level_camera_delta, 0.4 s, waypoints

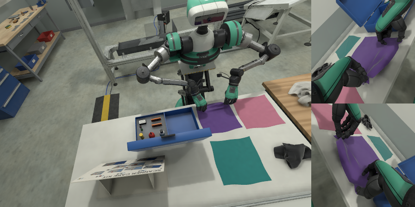R 210 906 625, -1 100 -1, 57 0 -82, 23, tips 15 20 125, 15 73 126, 6 43 74, -9 40 66, -21 39 59. L 387 879 642, -1 100 -1, 35 1 94, 0, tips 17 -43 124, 20 -56 125, 7 -48 126, -12 -47 122, -28 -49 109. Base. Camera 1781, -11 78 61, 99 14 0

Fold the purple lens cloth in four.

R499504500t500500500i500500499m501500500r500500500l501500501 L500500500t503467482i500518492m498511494r500499500l500499500 B500500500
